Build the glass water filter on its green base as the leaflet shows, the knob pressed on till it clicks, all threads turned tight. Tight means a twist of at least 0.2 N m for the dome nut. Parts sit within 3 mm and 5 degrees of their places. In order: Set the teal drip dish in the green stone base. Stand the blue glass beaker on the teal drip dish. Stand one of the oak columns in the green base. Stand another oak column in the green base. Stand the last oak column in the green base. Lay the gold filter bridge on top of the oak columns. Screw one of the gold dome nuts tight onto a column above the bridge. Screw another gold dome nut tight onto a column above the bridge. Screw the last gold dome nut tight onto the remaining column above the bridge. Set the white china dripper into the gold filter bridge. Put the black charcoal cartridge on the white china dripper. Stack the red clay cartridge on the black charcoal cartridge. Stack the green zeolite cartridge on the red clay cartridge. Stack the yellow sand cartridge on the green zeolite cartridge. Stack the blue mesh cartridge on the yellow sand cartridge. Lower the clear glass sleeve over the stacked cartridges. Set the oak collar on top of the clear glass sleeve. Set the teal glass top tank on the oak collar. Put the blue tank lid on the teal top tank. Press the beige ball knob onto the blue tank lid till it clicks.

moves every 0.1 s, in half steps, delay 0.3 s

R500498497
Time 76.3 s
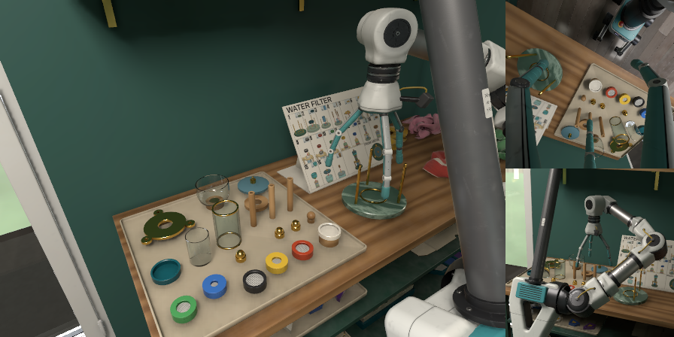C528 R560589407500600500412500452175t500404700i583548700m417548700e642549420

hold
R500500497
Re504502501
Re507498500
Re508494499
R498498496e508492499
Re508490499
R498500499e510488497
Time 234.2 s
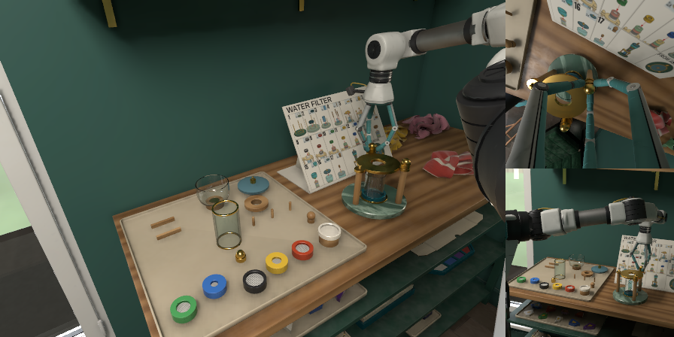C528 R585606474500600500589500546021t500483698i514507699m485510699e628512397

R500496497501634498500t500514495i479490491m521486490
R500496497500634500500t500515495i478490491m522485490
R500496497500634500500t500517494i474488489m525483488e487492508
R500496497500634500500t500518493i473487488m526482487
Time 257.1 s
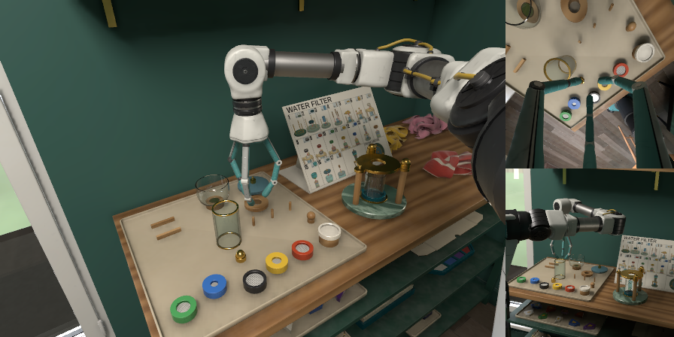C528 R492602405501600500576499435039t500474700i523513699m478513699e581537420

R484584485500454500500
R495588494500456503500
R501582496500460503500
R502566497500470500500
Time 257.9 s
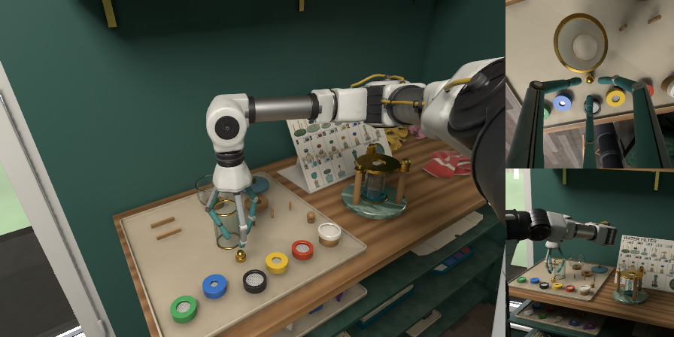C528 R483626398501600500598499480039t500474700i523513699m478513699e569553418

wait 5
R502496497
hold
hold
hold
R501514496e502496501
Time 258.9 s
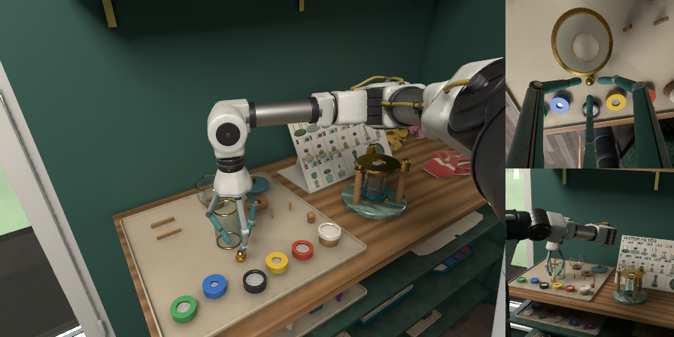C528 R483628399500600500599500483039t500474700i523513699m478513699e570554418

R501532496
R501546496
R501550496t500503500i498499500m502499500
R502544497t500505500i496498500m504498500
R502532497t500505500i496498500
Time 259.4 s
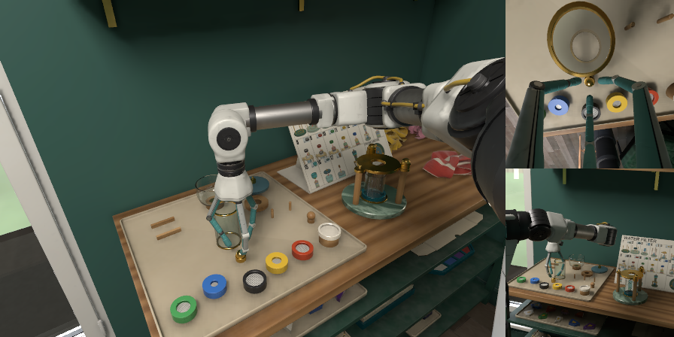C528 R483632398501600500599499483039t500474700i523513699m478513699e569554418

R502518497t500505500i496498500m504498500
Rt500505500i496498500m504498500
Rt500505500i496498500m504498500
Rt500505500i496498500m504497500
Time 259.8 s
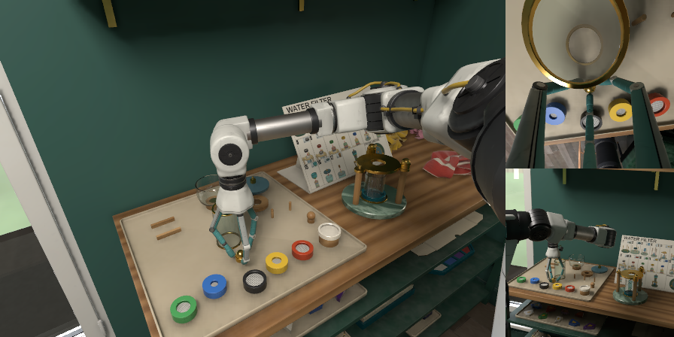C528 R483639398501600500599499483030t500479699i519511699m481511699e569556417

Rt500502499i499499499m502499499
Rt500505498i493496497m507495497
Rt500509496i488493495m512492495
R503494500t500511496i486492495m514491495
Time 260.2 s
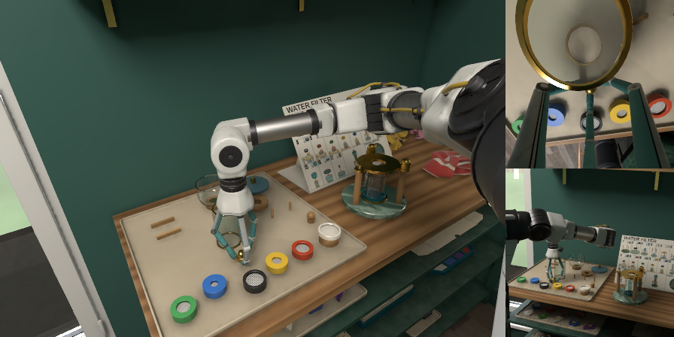C528 R483640398500600500599500483024t500483700i516510700m484510700e569556417

R515480506502490501500
R532460517502480501500m514492495
R553440526500468500500
R567426534500462500500
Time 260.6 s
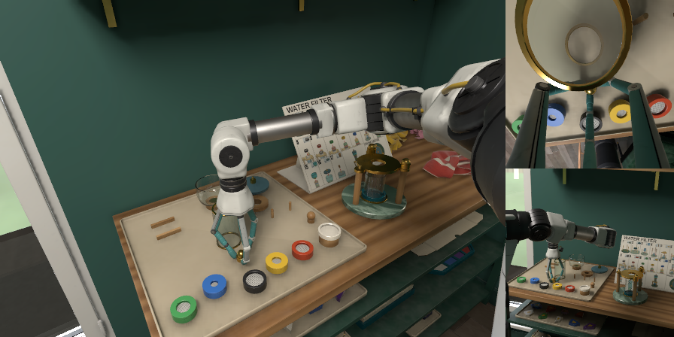C528 R484640398500600500599500483022t500485699i515509699m484509699e569556417

R573418536498458499500
R573416539500456500500
R575416540500456500500
R576418539500454500500
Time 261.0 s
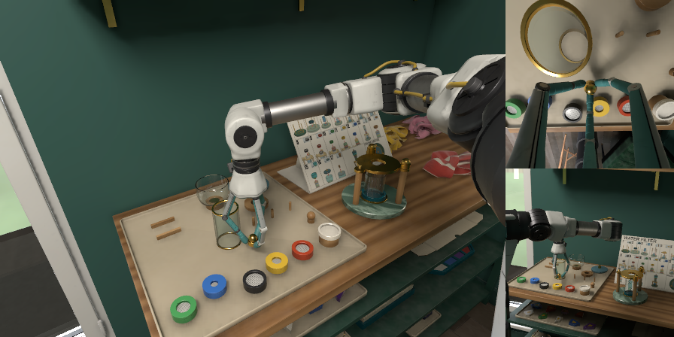C528 R493630404500600501600500502022t500485699i515509699m485509699e577546419

R577418540498454499500
R579422541498456499500
R581426545498456499500
R585432546500456500500
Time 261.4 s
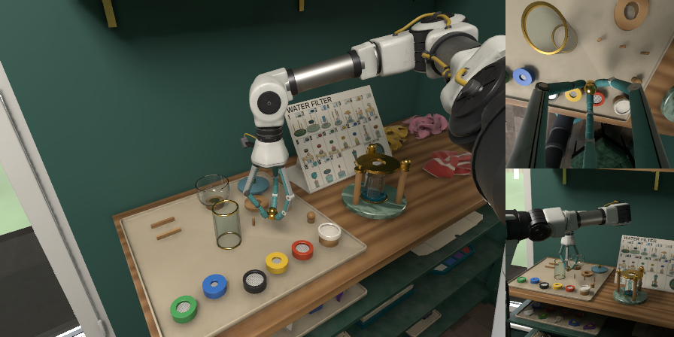C528 R506616411500600501596500530022t500485699i515509699m485510699e591524418

R589438548500454500500e570428445
R590444549500454500500
R592452551500456500500
R596458551500456500500
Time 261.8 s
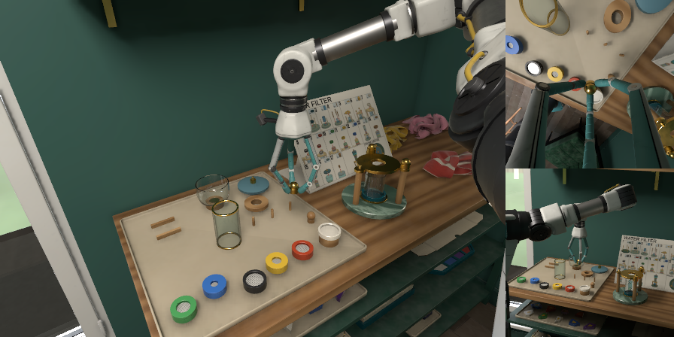C528 R520603419500600500584500554022t500485699i515509699m485510699e602503410

R598462553501456498500
R600468554501454498500
R601476555501454498500
R601482555498454499500
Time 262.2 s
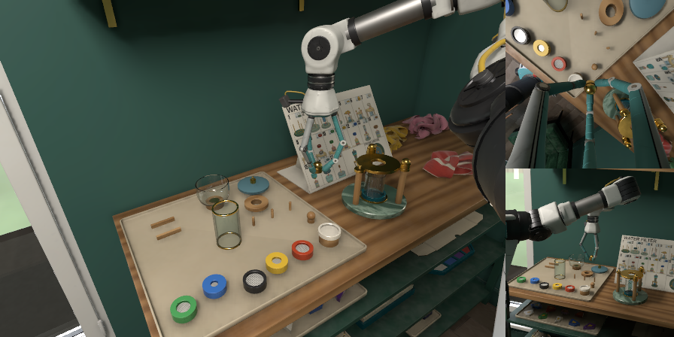C528 R536595429499600500567500575022t500485699i515509699m485510699e615494399

R601492555498454499500
R597502554501456498500
R581526545501458498500
R561546532501462498500
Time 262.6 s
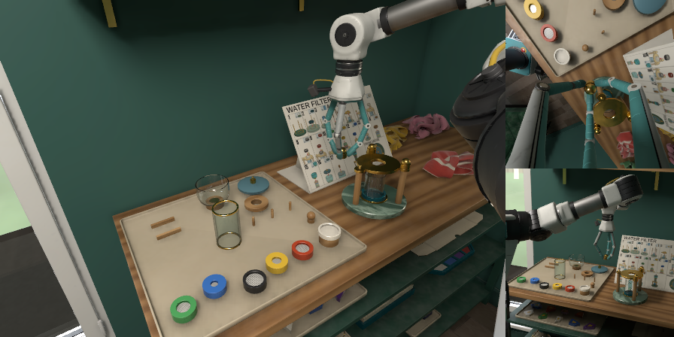C528 R554591439500600500544500590022t500485699i515509699m485510699e624491391

R532552517501472498500t500509498i487491496m515492495
R514544508501482498500
R503526500501490498500
hold
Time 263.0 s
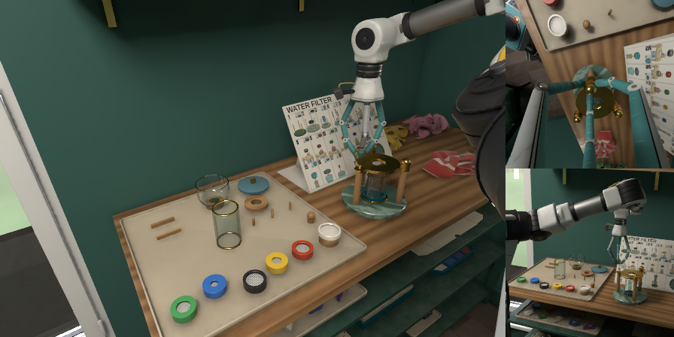C528 R568597447500600500520500598022t500485699i515509699m485510699e630495388

hold
R500498497
hold
Rt500510497i486493495m513492495
